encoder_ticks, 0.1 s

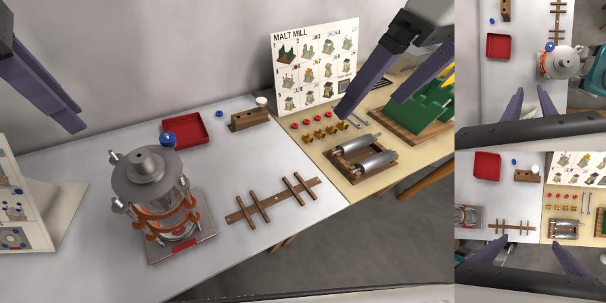R joints 124 62 -93 112 110 -102 37, 403 -280 318, 13 4 -99, 26 -96 0, 120. L joints 130 54 -102 109 119 -96 -4, 399 226 322, 6 -9 -99, -86 -50 0, 37. Torso joints 380. Base. Head -4 51. Camera 146 -6 523, 63 -4 -78, -7 -100 0
3454,2754,986,3321,3303,890,2467,120,3522,2663,892,3289,3399,958,2002,37,380,0,0,2048,2002,2628

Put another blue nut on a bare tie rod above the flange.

3454,2755,986,3322,3302,891,2467,120,3553,2693,860,3306,3380,964,2196,37,380,0,0,2048,2002,2628
